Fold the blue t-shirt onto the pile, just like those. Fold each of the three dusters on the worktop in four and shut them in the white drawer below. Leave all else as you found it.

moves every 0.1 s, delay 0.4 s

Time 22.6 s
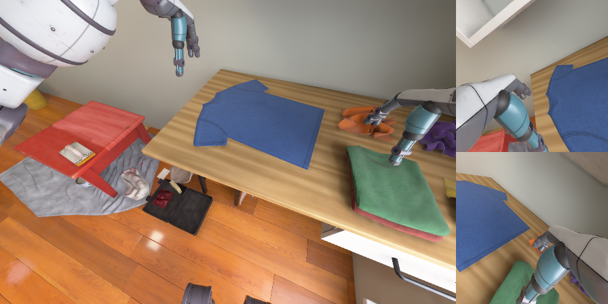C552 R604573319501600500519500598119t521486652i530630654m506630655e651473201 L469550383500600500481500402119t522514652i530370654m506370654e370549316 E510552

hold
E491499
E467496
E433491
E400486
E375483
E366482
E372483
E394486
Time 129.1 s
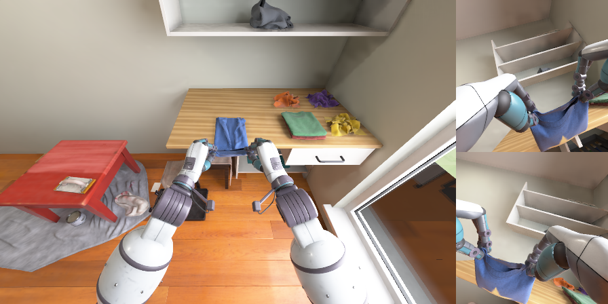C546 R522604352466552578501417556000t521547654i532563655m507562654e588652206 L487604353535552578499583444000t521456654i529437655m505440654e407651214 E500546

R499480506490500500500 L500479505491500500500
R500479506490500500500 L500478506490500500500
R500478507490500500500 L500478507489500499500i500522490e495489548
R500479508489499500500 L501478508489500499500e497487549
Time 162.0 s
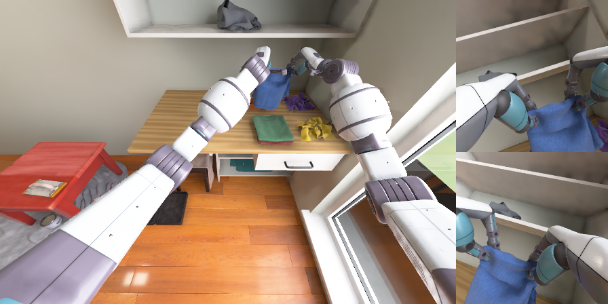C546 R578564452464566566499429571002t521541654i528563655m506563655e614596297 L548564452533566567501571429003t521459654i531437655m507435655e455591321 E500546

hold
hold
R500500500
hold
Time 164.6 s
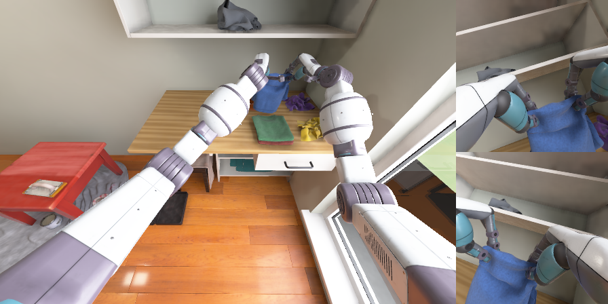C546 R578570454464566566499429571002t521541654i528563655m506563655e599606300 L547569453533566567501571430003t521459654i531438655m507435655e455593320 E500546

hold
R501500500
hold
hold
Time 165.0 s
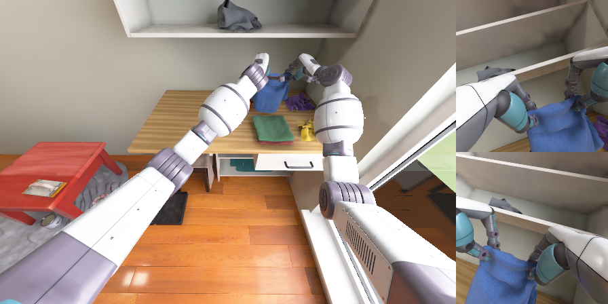C546 R578570454464566566499429571002t521541654i528563655m506563655e588609302 L547569453533566567501571429003t521459654i531438655m507435655e455593320 E500546

R499501494e498505497 L499502494
R500503487e499510492 L499503488
R499505483e501513489 L499506484
R500506483e502513488 L500507484
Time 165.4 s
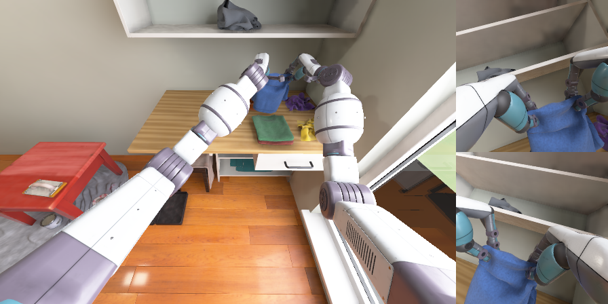C546 R578570454465566566499429571002t521541654i528563655m506563655e588609302 L547569453533566567501571430003t521459654i531438655m507435655e455593320 E500546

R500511484501499499500 L500512484
R500514484 L500514484501499500500
R500514482502500500500 L500514482502499501500
R501512479502500501500 L500512480503500501500
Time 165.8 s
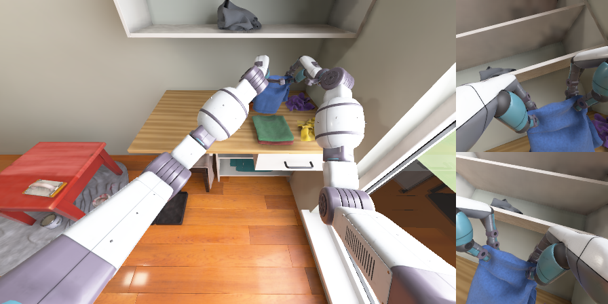C546 R578571449465566566499429571002t521541654i528563655m506563655e588613299 L547571448533566567501571430003t521459654i531438655m507435655e453597318 E500546

R501510476503500501500 L500509477503500500500e491518488
R501508475503500500500 L500509475503500500500
R501508474503500500500 L501508474503500500500
R502509474503499500500 L502509474503500500500
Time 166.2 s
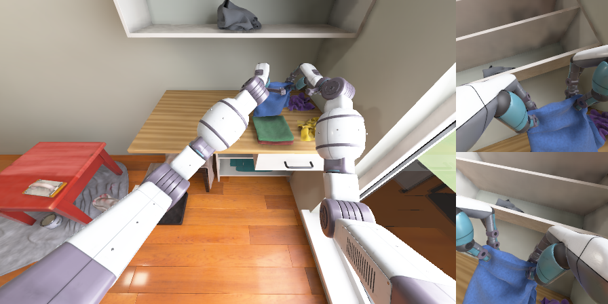C546 R578576441465565568499428569002t521541654i528563655m506563655e588620292 L547576441533565569501572431003t521459654i531438655m507435655e451604314 E500546

R502512474504499500500e501519474 L502511475503500500500
R502513475504500500500 L501514476504500500500
R501516477505500501500 L500517477505500500500
R501518478505500501500i500478490 L500519478506500501500e495521479
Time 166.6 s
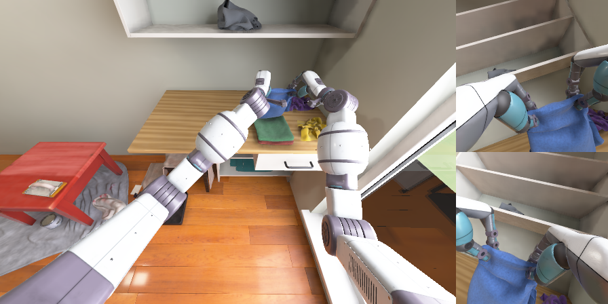C546 R578580431465562570499425566002t521541654i528564655m506563655e589628283 L547580430533562571501575434003t521460654i531437655m507435655e448612308 E500546

R502521479505500500500 L502520479506500501500e495520479
R502522480505500500500 L502521480505500500500
R501523481505499500500 L501522481505500500500
R501522483505499500500 L500522483505500500500
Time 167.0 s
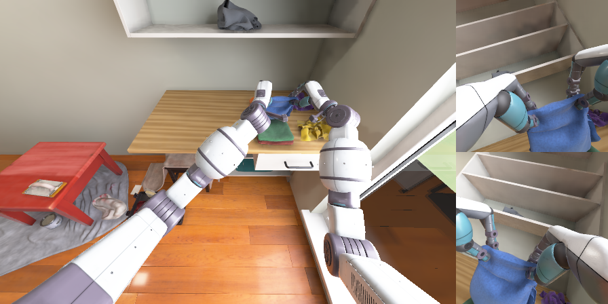C546 R579585421465557574499420561002t521541654i528564655m506563655e590636272 L548586420533557575501579439003t521459654i531437655m507435655e447622300 E500546

R501521485505500500500 L500521485506500500500
R501521486505500501500e503508475 L501521487505500500500e501516478
R501521487505500501500e503507477 L501521488505500500500e502514480
R501520489505500500500e504505479 L501520489505499500500e502514480
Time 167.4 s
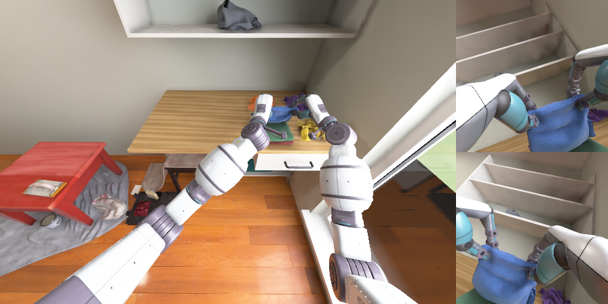C546 R579594413465552578499416555002t522541654i530563655m506563655e591642259 L548594412533551579501584445003t521459654i531437655m507435655e445630291 E500546

R501520490504500500500e503505482 L500520490505499500500e504513480
R501519491504500500500e498505485 L501518491504500500500e504511482
R500517493504500500500 L500518493504500500500
R500515494503500500500 L500515494503500500500
